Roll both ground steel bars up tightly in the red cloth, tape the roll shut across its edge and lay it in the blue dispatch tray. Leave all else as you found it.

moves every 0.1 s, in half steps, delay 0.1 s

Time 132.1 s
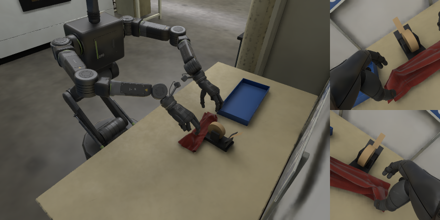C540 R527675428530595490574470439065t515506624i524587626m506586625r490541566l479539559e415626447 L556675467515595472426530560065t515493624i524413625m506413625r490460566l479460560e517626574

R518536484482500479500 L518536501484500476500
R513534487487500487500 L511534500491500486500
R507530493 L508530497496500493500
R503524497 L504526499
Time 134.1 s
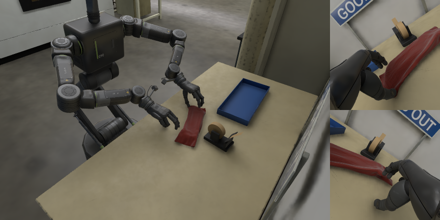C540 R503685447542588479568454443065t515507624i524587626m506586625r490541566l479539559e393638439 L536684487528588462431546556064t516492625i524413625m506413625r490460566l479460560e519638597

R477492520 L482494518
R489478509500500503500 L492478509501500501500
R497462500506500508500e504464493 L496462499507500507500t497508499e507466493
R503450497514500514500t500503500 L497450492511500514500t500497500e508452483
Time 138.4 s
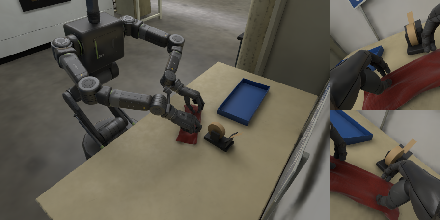C540 R528684439525595517594480474043t514518624i523576626m506576625r490540566l478539560e416635450 L539683471532589467412540525013t515467624i524439625m506439625r490460566l479461559e514636571

R497510503 L499512501
R499508501
hold
Lt499503501
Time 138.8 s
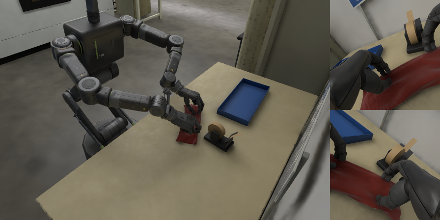C540 R528684439525595517594480473043t514518624i523576626m506576625r490540566l478539560e416635450 L538684472532589467412541524011t516465623i524439625m506438626r490460566l479461559e513637571

Lt499504501
Lt499505502m500501500
L499506501m500502500
R497502503t501496500i500504500m499505501 L499502501t499513502i500494500m500495500
R496496501m499506501 L499496501t499521501i500488500m500487500
R499492501t500497500m500506501 L500494503503500503500t499530500i500484500m500481499
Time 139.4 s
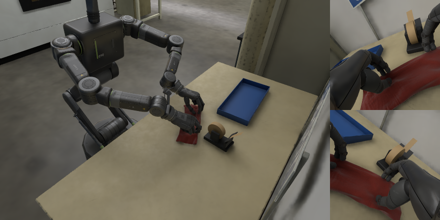C540 R528684439525595517594480473049t515515624i523579626m506579625r490540566l478539560e416635450 L539684471532589467412541524020t516468624i524433625m506433625r490460566l479461559e513637571

R501492499500502503500m500504501 L499496504503502508500t499532499i500487500m500486500
R504492501500504503500m500501500 L497500506506504514500t498528498m500494500
R506494500501504504500m500498500 L496504507506504517500t498523498e506486506
R506496500501504504500 L499504507506504517500
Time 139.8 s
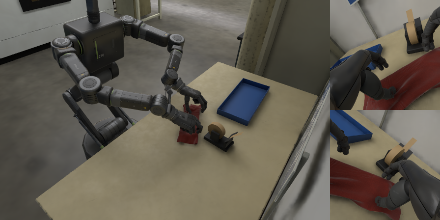C540 R528684439523596517594482472052t515514624i523580626m506582626r490540566l478539560e418634451 L539682472524592469410533527057t517492623i524421625m506420625r490460566l479461559e514634572

R507494499501504504500 L499504507506506517500t497511499
R507494499501506504500 L499502507506506517500t497507499
R508494500501506504500 L499500507506506517500t496502500
R507496501501504504500 L499498507507504516500t496498500
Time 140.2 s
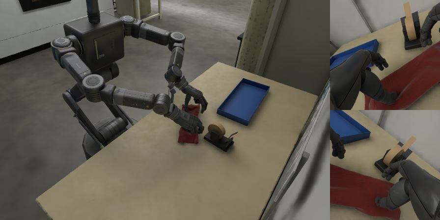C540 R530683438521596517594485468051t515514624i523580626m506580626r490540566l478539560e421633453 L538683473512595472407521531065t515500623i524421625m506420625r490460566l479461559e515632573

R503496500500504503500 L500496506506504514500t497494500
R503500500500502503500 L500498503503504511500t500490501
R503506500500502503500 L503504500501502507500t502491501
R504510501501500504500 L503510500503500506500t502493501
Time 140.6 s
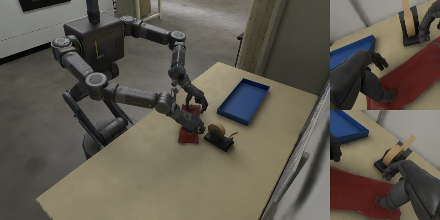C540 R532684438519597517593488466051t515514624i523580626m506580626r490540566l478539560e424633456 L538684474504597475407512534055t514490624i524421625m506420625r490460566l479461559e516632574

R501514501501500504500 L501514499501500504500
R499514501501500504500 L500514500501500504500
R497516503501500504500 L499514501501500504500
R496516501501500504500 L499510501
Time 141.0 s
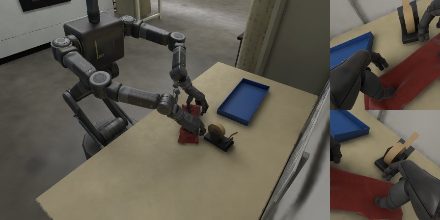C540 R532687438516597519594491466052t515513624i523580626m506580626r490540566l478539560e427633459 L539687473501597476406509534051t515487624i524421625m506420625r490460566l479461559e515633573

R493506501 L496504501500500503500
R489498506499502501500 L492500503500502503500
R483496506499504501500 L492498506500504503500
R477496511501508501500 L492498509501508501500
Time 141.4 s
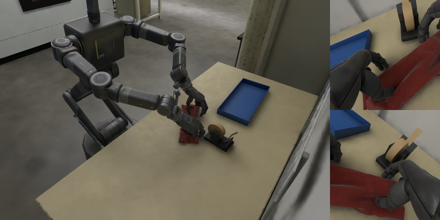C540 R531688438514597518593493465051t515514624i523580626m506580626r490540566l478539560e425634457 L538688474498597476407507535051t515486624i524421625m506420625r490460566l479461559e515634574

R468498516501512501500e460486461 L492496511500512500500t500500501
R460498523500516500500m500500499 L489496514500516500500
R453498527500518500500 L487498516500518500500
R451498533500518500500m500498499 L486498517500518500500t500502500
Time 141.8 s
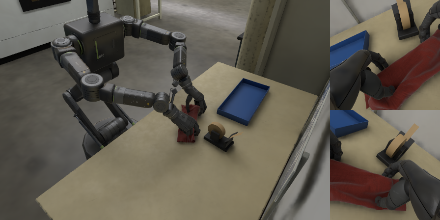C540 R524688442516597517590493456052t515514624i523580626m506582625r490540566l478539560e416630449 L536688476496597477410507544049t515484625i524421625m506420625r490460566l479461559e517633578

R448498533501520501500 L487498516500520500500e507492524
R451498533501520501500 L487498516500520500500t500503500
R455498531503520500500m501497500 L489498514500518500500
R461498531501518499500 L487500513500516500500
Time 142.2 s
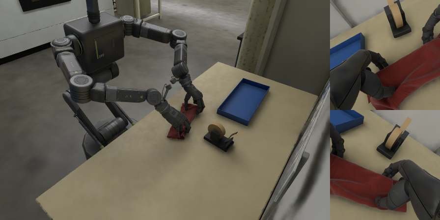C540 R515688448518597515583493445052t515514624i523580626m506581625r490540566l478539560e408628443 L534688479493597478417507555050t515486625i524420625m506420625r490460566l479461559e518632583

R465498527500516500500 L490498510500516500500t500503500
R470498524500512500500 L490498507500514500500
R477498517500508500500e493496496 L492498506500510500500
R486498511m499498500
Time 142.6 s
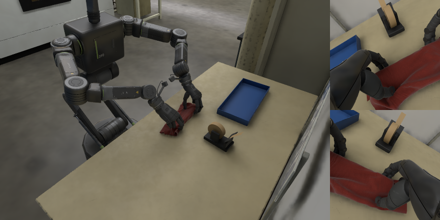C540 R509688452520597513577493437051t515514624i523580626m507580625r490540566l478539560e404629441 L532688480491597479422506563051t515487625i524420625m506420625r490460566l479461559e519632586

R493496504500502500500 L497498503
Lt499502499
hold
hold
R499498501
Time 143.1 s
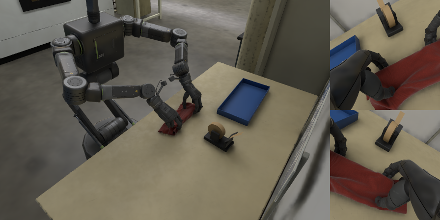C540 R508688453520597513577493437051t515514624i523580626m506580625r490540566l478539560e404628441 L532688481491597479423506563052t515487624i524420625m506420625r490460566l479461559e519632586

hold
R500498503 Lt499501501
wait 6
Rm500499499
hold
hold
R499494501501500501500 L499496501
